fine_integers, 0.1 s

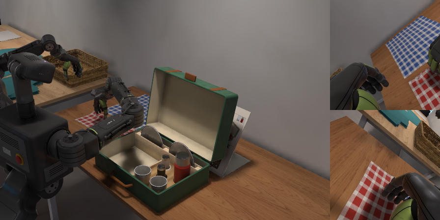R 513 135 82, -1 0 -100, 20 98 -1, 51, tips 15 14 125, 21 79 125, 4 80 125, -12 79 122, -27 82 109. L 499 312 244, -1 0 -100, -99 17 1, 50, tips 15 -14 125, 21 -79 125, 4 -79 125, -13 -80 122, -28 -82 109. Base. Camera -696 -1196 1021, 71 54 -46, 61 -79 1
51323,13548,8156,-3160,-31119,59,5083,1458,1365,12479,2136,7935,12530,406,7961,12513,-1214,7931,12164,-2732,8171,10906,49920,31237,24376,20253,-23990,-123,5041,1459,-1390,12460,2136,-7919,12545,359,-7942,12547,-1253,-7974,12165,-2798,-8186,10942,0,0,0

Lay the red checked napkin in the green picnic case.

51233,13689,7394,-2745,-31145,2,5043,1469,1373,12481,2133,7940,12528,413,7894,12541,-1211,7942,12163,-2786,8146,10968,49893,31206,24374,20240,-23977,-147,4987,1462,-1470,12429,2132,-7924,12542,363,-7948,12544,-1250,-7991,12167,-2793,-8203,10939,5,9,0
